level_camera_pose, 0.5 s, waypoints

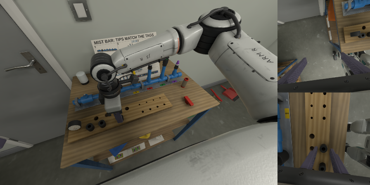R -92 399 208, 0 100 0, 24 0 -97, 46. L -444 276 39, 0 100 0, 95 0 31, 128. Base. Head -18 49. Camera 466, 0 75 66, 100 0 0
R477600302500600500524500403046 L389569260500600500595500531128 B500500500 E500500

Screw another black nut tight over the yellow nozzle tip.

R477608303500600500524500403046
